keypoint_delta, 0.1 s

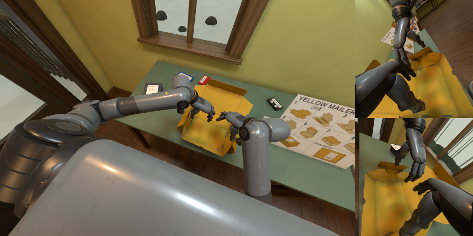R 237 529 244, -1 100 0, -32 -1 95, 96, tips 17 -10 122, 29 105 124, 6 106 124, -18 105 121. L 121 532 308, 2 100 -2, -100 2 8, 68, tips 16 -5 124, 27 -89 125, 6 -90 125, -16 -89 121. Base. Head 21 60. Camera 695, 0 87 50, 100 0 0

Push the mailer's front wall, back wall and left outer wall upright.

R497516494465503523503497487t500516501i499489501m500488500r501488500 L475505544484501451534495485t501516499i501489501m500485500r499488500 B500500500
